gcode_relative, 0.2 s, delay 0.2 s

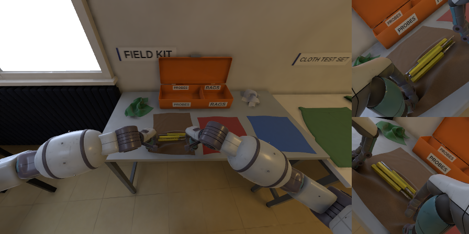R 568 -83 854, -3 0 -100, 96 28 -3, 15, tips 21 40 153, 30 76 154, 6 76 154. L 571 134 839, -2 0 -100, -98 17 2, 0, tips 21 -57 150, 33 -65 153, 6 -64 151. Base. Head 0 45. Camera 196 0 1447, 71 0 -71, 0 -100 0

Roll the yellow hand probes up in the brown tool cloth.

T1 G91 G1 X-0.6 Y-0.6 Z-2.0 A-0.3 B0.1 C-1.5 S43.5
T1 M100 (thumb) 0.0 -2.4 0.0
T1 M100 (index) 0.0 2.3 0.0
T1 M100 (middle) 0.0 2.4 0.0
